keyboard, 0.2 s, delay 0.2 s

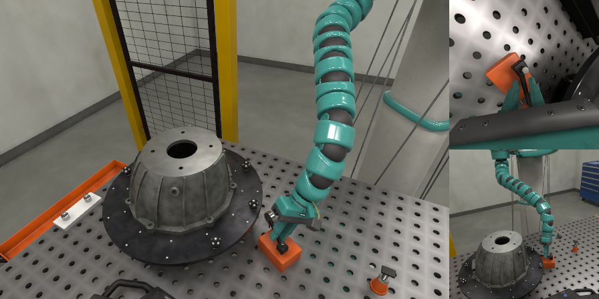R 118 651 439, -42 89 -16, -87 -45 -21, 20. Camera 731, -3 62 79, 100 4 0

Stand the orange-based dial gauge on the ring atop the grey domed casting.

> a1
